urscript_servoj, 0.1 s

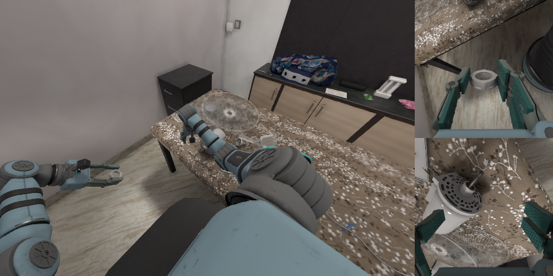R joints 31 24 82 7 -108 39, 446 -412 126, 7 -25 -97, 74 66 -11, 120. L joints 61 -10 35 36 -96 72, 519 -21 201, -11 -63 -77, -87 43 -23, 45. Torso joints 283. Camera 72 -60 702, 43 -51 -74, -76 -65 0
servoj([0.5413, 0.4150, 1.4379, 0.1273, -1.8897, 0.6785]) # right
rq_move(1) # right
servoj([1.0674, -0.1737, 0.6181, 0.6202, -1.6820, 1.2612]) # left
rq_move(159) # left
set_torso([0.283])

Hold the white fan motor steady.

servoj([0.5411, 0.4392, 1.4073, 0.0812, -1.8974, 0.8906]) # right
rq_move(177) # left
